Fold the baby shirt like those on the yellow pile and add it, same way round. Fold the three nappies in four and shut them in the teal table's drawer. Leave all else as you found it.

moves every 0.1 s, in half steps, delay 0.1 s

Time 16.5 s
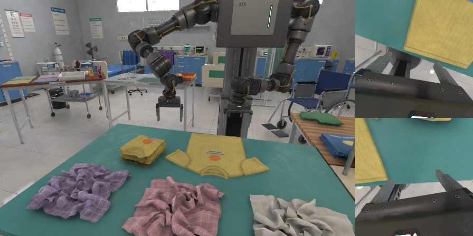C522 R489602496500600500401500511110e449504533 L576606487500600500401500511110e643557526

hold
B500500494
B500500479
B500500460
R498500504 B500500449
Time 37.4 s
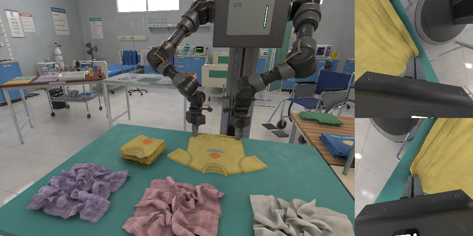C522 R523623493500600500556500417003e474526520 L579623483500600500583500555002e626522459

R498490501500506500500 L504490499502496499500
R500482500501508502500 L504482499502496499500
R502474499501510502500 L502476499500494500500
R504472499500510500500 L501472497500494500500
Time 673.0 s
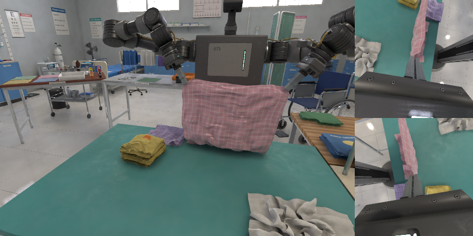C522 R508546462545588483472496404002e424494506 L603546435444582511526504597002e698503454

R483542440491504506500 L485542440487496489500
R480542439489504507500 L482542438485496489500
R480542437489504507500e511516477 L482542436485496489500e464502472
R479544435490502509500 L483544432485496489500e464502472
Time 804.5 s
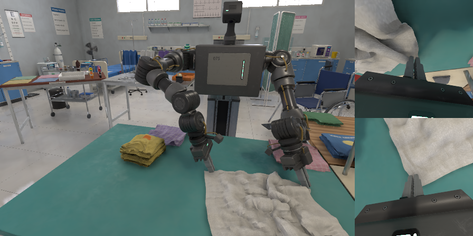C522 R534620413539592493465508407003e469529461 L613620389534586463581493558004e641602464

R500440500e500444500 L500440502e497448497
R500448500e500448500 L500448500e498450499
R500456500e502454500 L498454500e500452500
R500454500e502454500 L500454500e500452500
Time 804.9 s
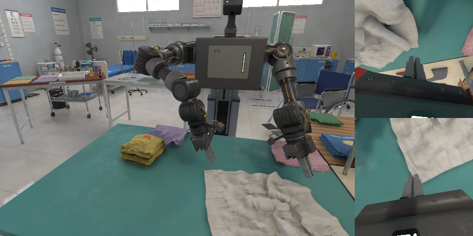C522 R534609413539592493464508407003e469519461 L613609390534587463581493558004e641592464

R500452500e500454500 L500452500e500452500
R500452500e500452500 L500452500e500452500
R500458502e502456500 L500458500e502454501
R500468502e504462499 L500468500e503456503
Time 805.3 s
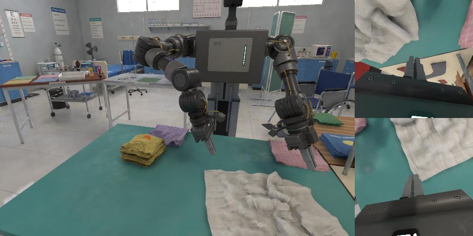C522 R534600413539592493465508407003e469510461 L613600390534587463581493558004e641583464

Le503472503
L500494502
hold
R500498498
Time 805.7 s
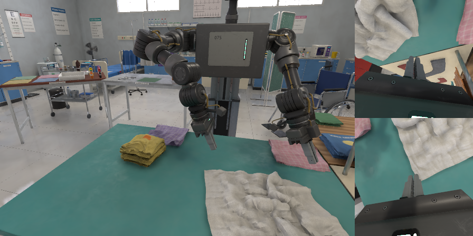C522 R534596413539592493465508407003e470506461 L613596390534587463581493558004e642577464

hold
hold
L500500498
L494498493498500500500
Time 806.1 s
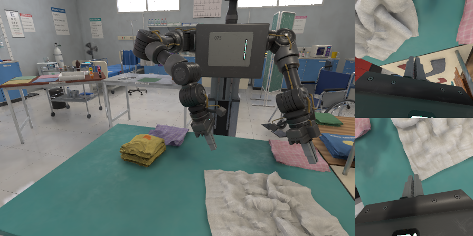C522 R534596413539592493465508407003e470505461 L613596390534587463581493558004e642578464

L484494485492502502500
L473488474484504504500
L460484465479506505500
L445478454473508509500
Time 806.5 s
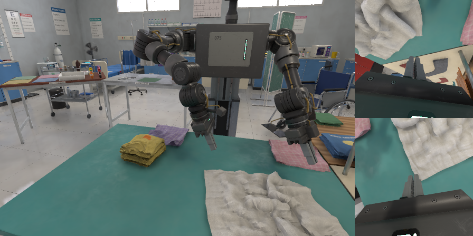C522 R534596413539592493465508407003e470505461 L611595387533585459582496557004e641577463

L430476450470512512500
L414472445467516515500
L400474447466518521500
L387474452468522527500e491464463
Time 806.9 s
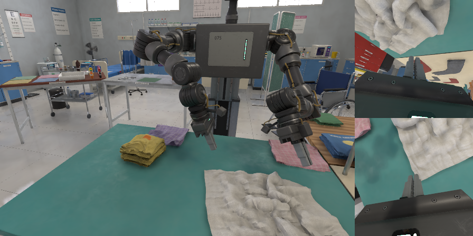C522 R534596413539592493465508407003e470505461 L599591378524578442585512551004e641572458

L377478461470526530500e492458461
L370486475478530534500e495452456
L375494488487532538500e504452460
L407478499491534548500e531456469
